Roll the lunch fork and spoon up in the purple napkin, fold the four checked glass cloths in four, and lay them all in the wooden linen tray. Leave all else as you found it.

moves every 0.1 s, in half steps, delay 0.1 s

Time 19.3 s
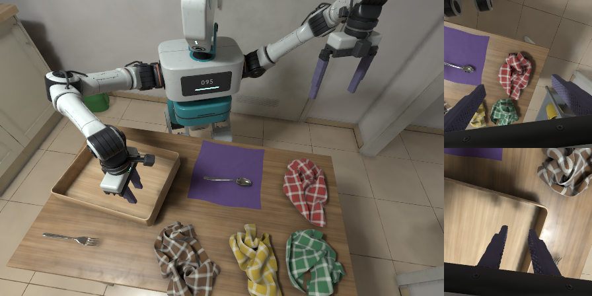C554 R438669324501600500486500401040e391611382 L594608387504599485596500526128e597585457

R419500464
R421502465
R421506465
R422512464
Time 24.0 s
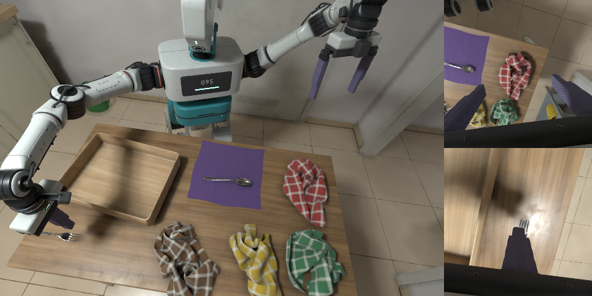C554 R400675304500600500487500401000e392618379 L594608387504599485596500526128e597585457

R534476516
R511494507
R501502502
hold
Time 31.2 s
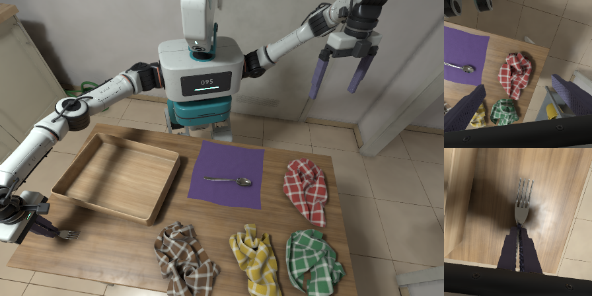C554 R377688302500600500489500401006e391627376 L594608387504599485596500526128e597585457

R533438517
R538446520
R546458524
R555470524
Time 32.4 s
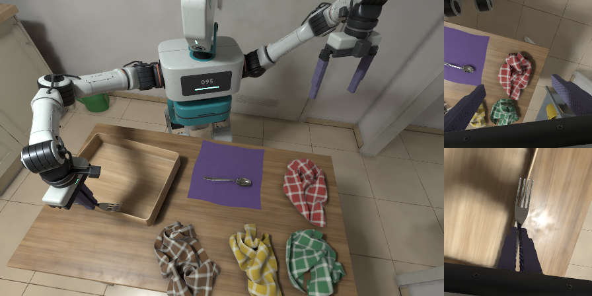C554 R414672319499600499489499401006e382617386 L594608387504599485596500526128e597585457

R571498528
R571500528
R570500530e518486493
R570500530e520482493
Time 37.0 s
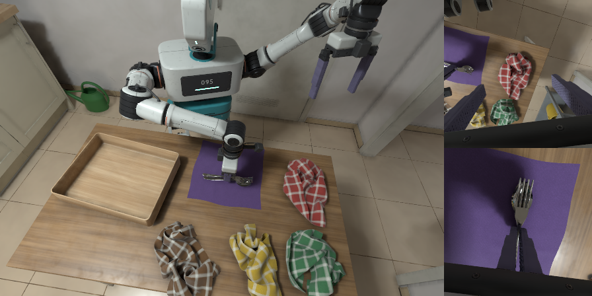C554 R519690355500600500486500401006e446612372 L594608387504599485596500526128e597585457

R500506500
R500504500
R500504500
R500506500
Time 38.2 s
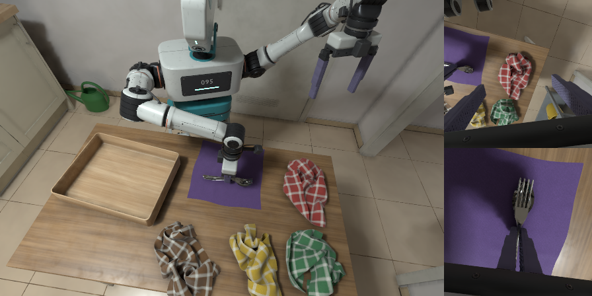C554 R519693355500600500486500401006e446614371 L594608387504599485596500526128e597585457

hold
hold
hold
R499500498500500500507
hold
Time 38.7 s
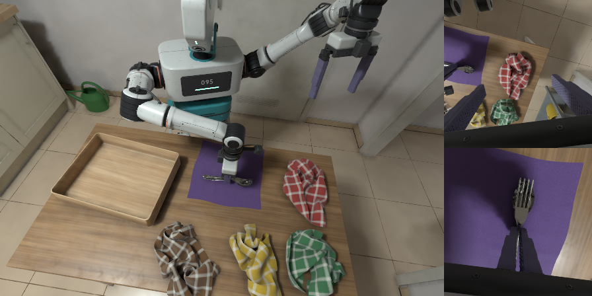C554 R519693355500600500486500401006e446614371 L594608387504599485596500526128e597585457

hold
hold
hold
hold
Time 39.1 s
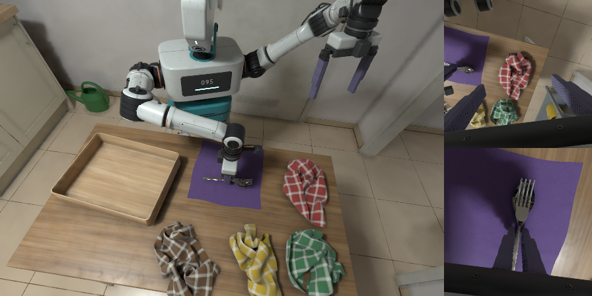C554 R519693355500600500486500401013e446614371 L594608387504599485596500526128e597585457

R500500500500500500503
hold
R500500500500500500506
hold
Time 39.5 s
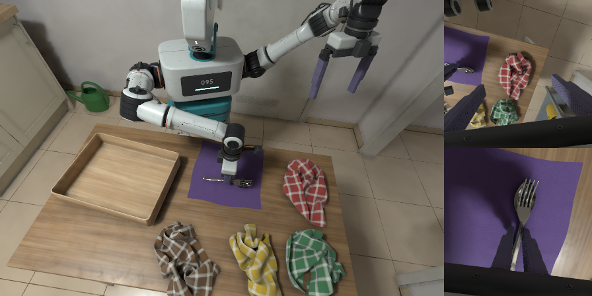C554 R519693355500600500486500401023e446614371 L594608387504599485596500526128e597585457

R500500500500500500508
hold
hold
hold
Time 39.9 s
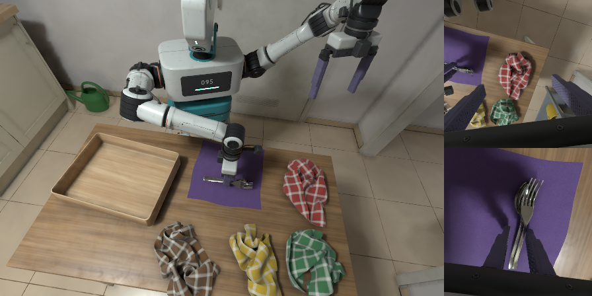C554 R519693355500600500486500401030e446614371 L594608387504599485596500526128e597585457

R500472500500500500504
R497446500500500500506
R483442501
R466452503
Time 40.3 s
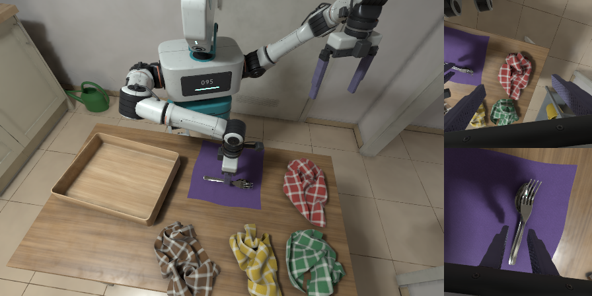C554 R518687355500600500486500401036e446611372 L594608387504599485596500526128e597585457

R454458502
R449462502
R447462503
R447462503501500502504
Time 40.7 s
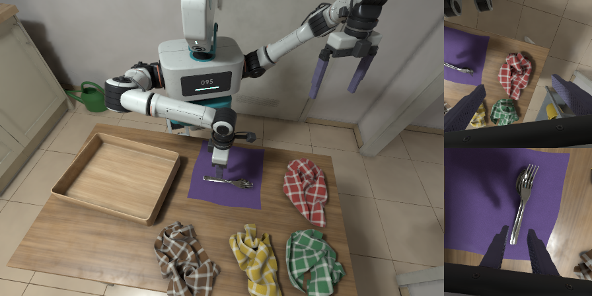C554 R508676356500600500486500401036e433605373 L594608387504599485596500526128e597585457

R447462503
R452464502
R472478501
hold
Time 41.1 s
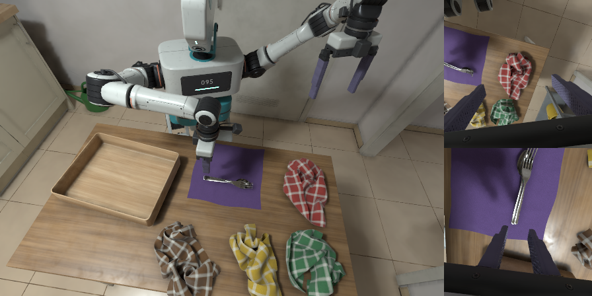C554 R497668356500600500486500401040e424603375 L594608387504599485596500526128e597585457

hold
hold
R498500501
hold
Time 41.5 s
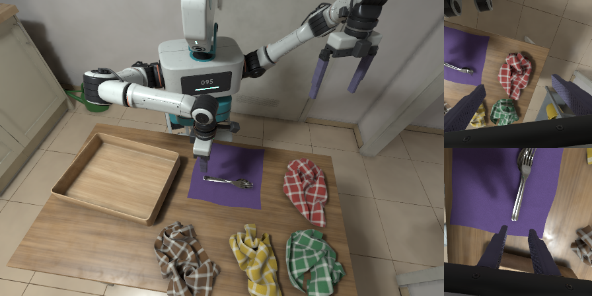C554 R497668356500600500486500401040e425603375 L594608387504599485596500526128e597585457

hold
hold
R498508494499500498497 L483524480503488503490
R494514490500500497500 L465548462504478505480
R493516485 L457556453507474505500
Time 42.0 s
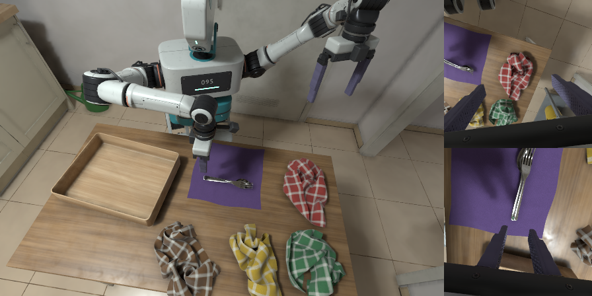C554 R496669355501600500486500401037e423604375 L590613383504599487594501534123e596585454

R494516487500502497500 L458554454505474506476
R494516487e490502501 L458554454505474506500
R492514488499500498497 L458554454505474506490
R492512488499500498500 L460554453505474506500e480504462
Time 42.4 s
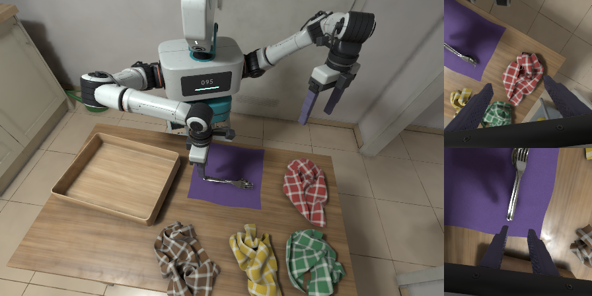C554 R495673352502600500486500401034e421605374 L581625372502600493585502553089e593587445

R492516488 L458554454504474507490e479504460
R495516488500500497500 L458554454504474507500e479510457
R495514488500500497497 L458554454505476506490e478514456
R492516488 L458554454505476506500e475516453
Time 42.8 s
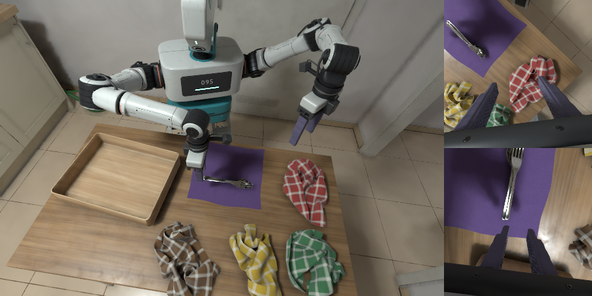C554 R493676350504600500485501401031e420607373 L572637362498600497572504569069e588589435

R492516488499500498500 L458554454505474506490
R492514488 L460554453504474505500
R492514488500502497497 L458556454502474506490
R494516487 L461558457502474506500
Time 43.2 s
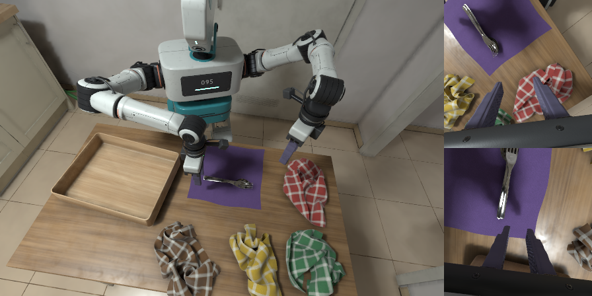C554 R492679347505600500485500401028e418609373 L562649352494600500557503582049e582594424

R494516487499500498500 L462558459504476505494
R494514487499500498500 L465562462503476503500
R494514490499500498497 L467566465501478502493
R494514490500500497500 L470568468500480500500
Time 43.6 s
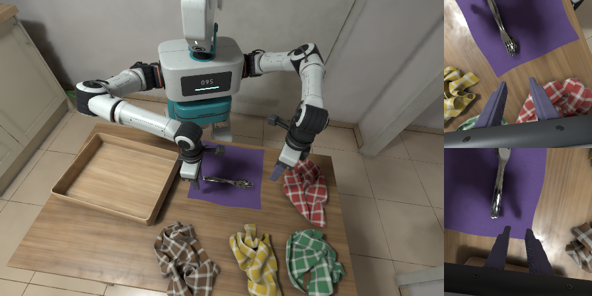C554 R490683344506600499485500401025e416611372 L555663343491600502541502591036e577601415

R492516488 L470570468500478500493
R494516487 L470570468500478500500e483540467
R494516487499500498497 L470570468502478499494e484552466
R494514487 L470570471502480499500
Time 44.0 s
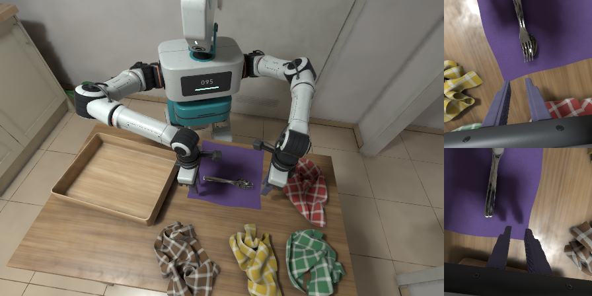C554 R489686341508600499485500401022e415613371 L548679336492600502525500597023e572610408

R494514490500502497500 L471566472500480500500
R495508494 L483540483
L495512494
hold
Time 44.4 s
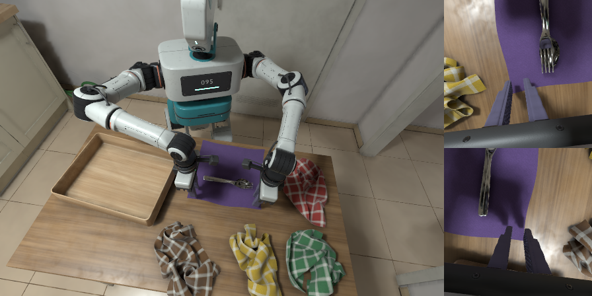C554 R488688340509600499484501401022e414614371 L544688332492600501516500599023e569616404

L500498500500500500500
hold
hold
R501514502 L501514502
R501528504 L501528502
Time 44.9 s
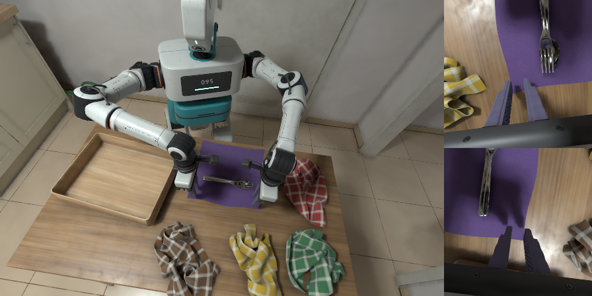C554 R488689340509600499484500401022e414615371 L544689332492600501516500599023e569616404

R501534504 L501534504
R501532504 L500530503
R501520504 L501518502
hold
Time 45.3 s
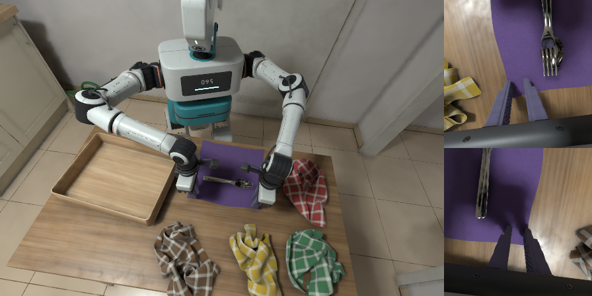C554 R488695341509600499484501401022e414617370 L544695333492600502516500599023e570619403

L500500500
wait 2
R500502500 L500502500
R502504499 L500504500
R502506499 L500504500
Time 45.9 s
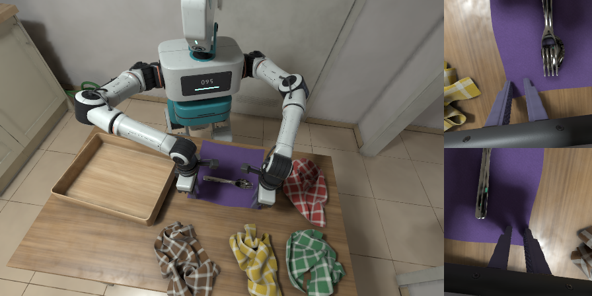C554 R488696341509600499484501401022e414617370 L544696333492600501516500599023e570619403

R500508500 L500504500
R500508500 L500504500
L500506500
L500506500
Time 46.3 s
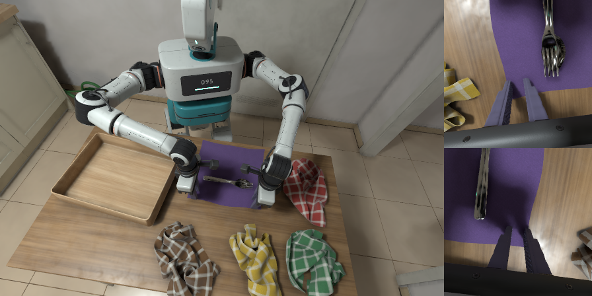C554 R488696341509600499484500401022e414618370 L544696333492600501516500599023e571619403

R500508500500500500494 L500508500500500500494
hold
L500506500
L500506500501500502500
R500508500500500500494 L500506500501500502494
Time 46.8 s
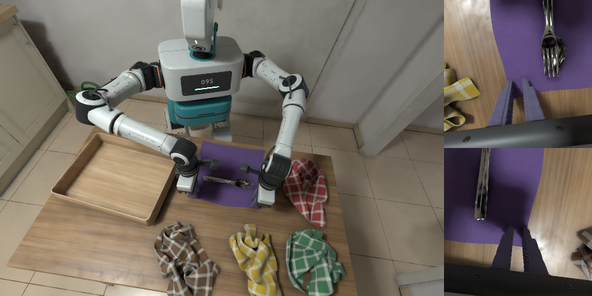C554 R488696341509600499484500401017e414618370 L544696333492600501516500599017e571619403

hold
R497508500500500500496 L500506500500500500496
hold
R499506498501500502495 L500506500500500500495
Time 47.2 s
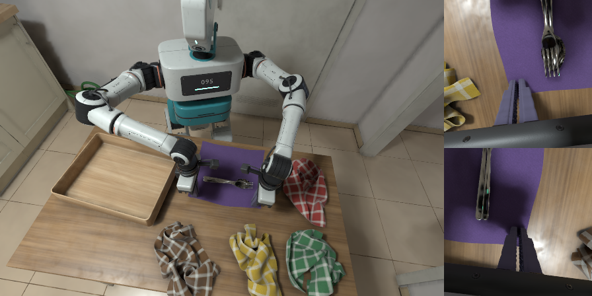C554 R488696341509600498484500401006e414618370 L544696333492600501516501599005e571619404

hold
R500508500
hold
hold
hold
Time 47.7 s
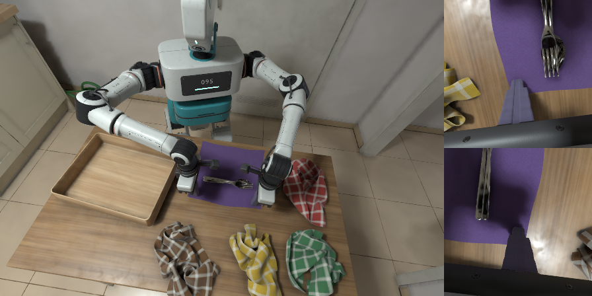C554 R488696341508600499484500401000e414618370 L544696333492600501516501599000e571619404

R500498503502498499510 L501496504503500500510
R500492506502498499540 L502490509503500500540
R499490514499500498540 L503490513501500502540
R500494521499500498540 L504494517501500502540
R500498513500500500529 L502500512500500500540
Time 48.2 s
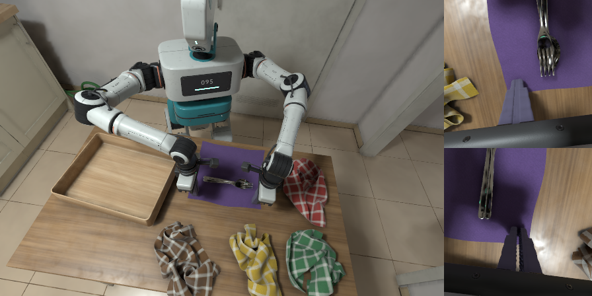C554 R488695343509600499484500401027e412617370 L545695335491600502516499599008e573617405

R500502503 L501502504500500500527
R500506500 L500506500
R500510500 L500510500
R500508500
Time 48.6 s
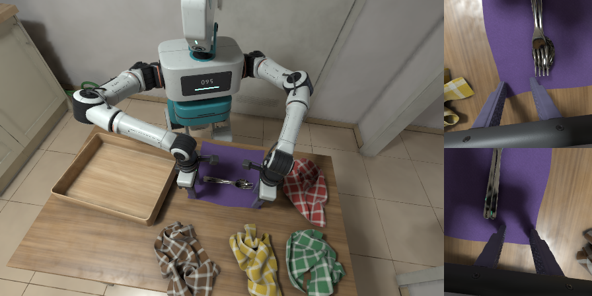C554 R488696344509600499484500401046e413617370 L545696336491600502516499599046e574617405

hold
hold
L500502500
R500504500 L500504500
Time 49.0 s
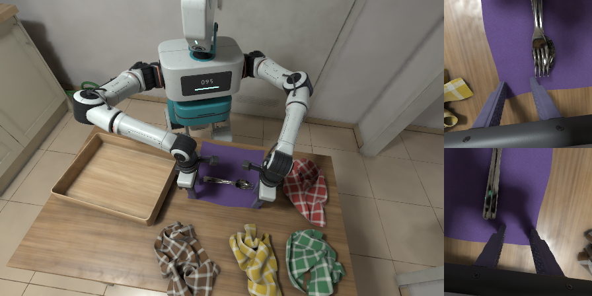C554 R488696344509600499484500401046e413617370 L545696336491600502516499599046e574617405

R502506499 L500506500
R502508499 L498508501
hold
hold
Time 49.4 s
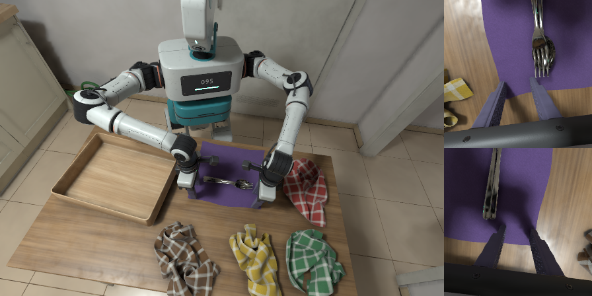C554 R488696344509600499484500401046e413617370 L545696336491600501516500599046e574617405

R500508500500500500496 L500510500503500500496
hold
hold
L498510501
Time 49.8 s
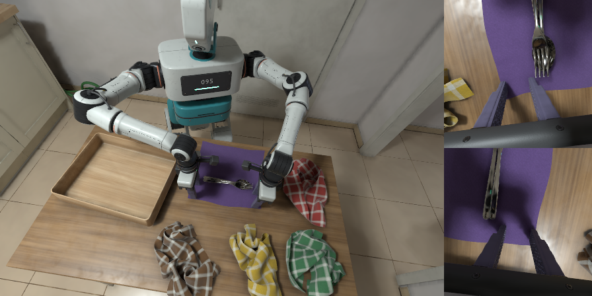C554 R488696344509600499484500401042e413617370 L545696336491600502515500599042e574617405

hold
hold
R500508497500500500496 L498510501500500500496
hold
hold
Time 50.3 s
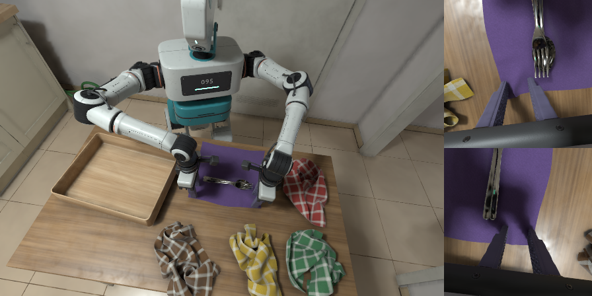C554 R488696344509600499484500401038e413617370 L545696336491600501515500599038e574617405

hold
R500508500500500500496 L500512503503502500496
hold
hold
hold
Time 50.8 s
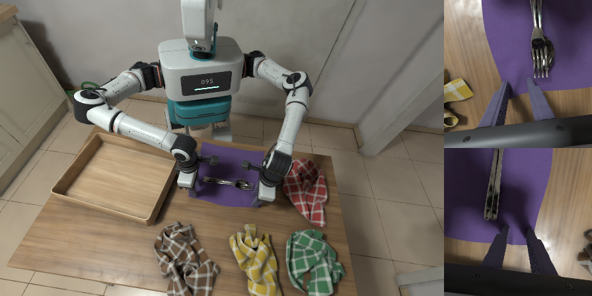C554 R488696344509600498484500401034e413617370 L545696336492600501516500599034e574617405

R499510498500500500495 L500512500501500502495
hold
R499508498
hold
R499508498500500500496 L500512503502500499496
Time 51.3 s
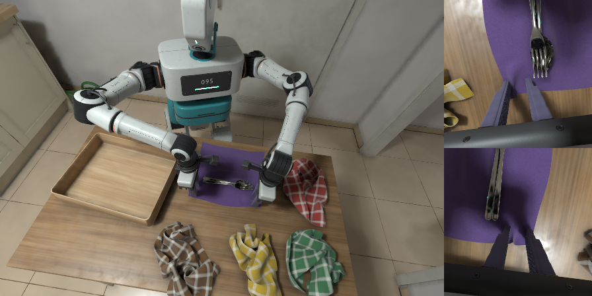C554 R488696344509600498484500401029e413617370 L545696336491600501516500599030e574617405

hold
R499510498
hold
R499508498501500502496 L500510500501500502496
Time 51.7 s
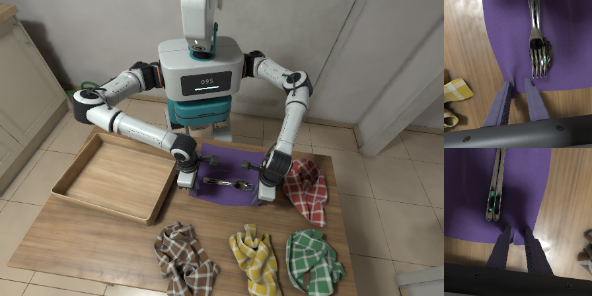C554 R488696344509600498484500401026e413617370 L545696336492600501516500599026e574617405

hold
L501512502
R499510498
R499510498500500500496 L500512500503500500496
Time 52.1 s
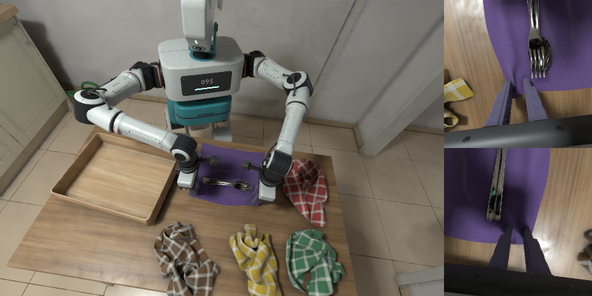C554 R488696344509600499484500401022e413617370 L545696336491600501516500599022e574617405

hold
R499508498
hold
R499510498500500500495 L501512502500500500495
